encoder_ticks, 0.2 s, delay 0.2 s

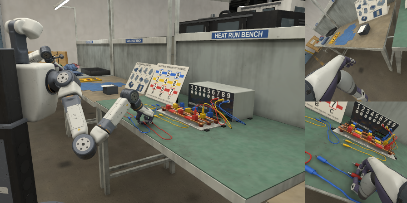R joints -34 23 75 131 50 -90 26, 220 -575 819, 20 14 -97, 57 -82 0, 0, tips 18 35 106, 19 57 107, 7 44 66, -10 40 59, -21 40 54. L joints 88 36 -65 105 60 -97 60, 582 128 1003, 0 0 -100, -100 0 0, 96, tips 15 12 123, 21 -106 124, 4 -106 125, -13 -107 122, -28 -104 102. Torso joints 569. Base. Camera -1006 -824 1252, 96 16 -23, 16 -99 0
1657,2305,2902,3542,2616,1029,2348,0,18,35,106,19,57,107,7,44,66,-10,40,59,-21,40,54,3050,2457,1310,3239,2733,942,2730,96,15,12,123,21,-106,124,4,-106,125,-13,-107,122,-28,-104,102,569,0,0,2048

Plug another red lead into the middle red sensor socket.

1622,2509,2879,3493,2553,989,2314,0,18,40,104,19,52,105,7,44,64,-10,41,57,-22,42,51,3050,2457,1309,3239,2733,942,2730,96,15,12,123,21,-106,124,4,-106,125,-13,-107,122,-28,-104,102,569,0,0,2048
